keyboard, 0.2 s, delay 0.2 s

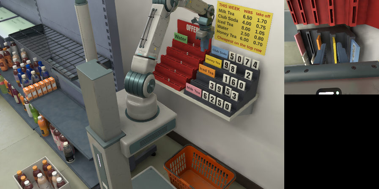R 306 784 1509, 3 100 2, 74 -3 67, 25. Base. Camera 1016, -4 58 81, 100 7 0

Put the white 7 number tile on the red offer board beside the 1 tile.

> d21 f8 s40
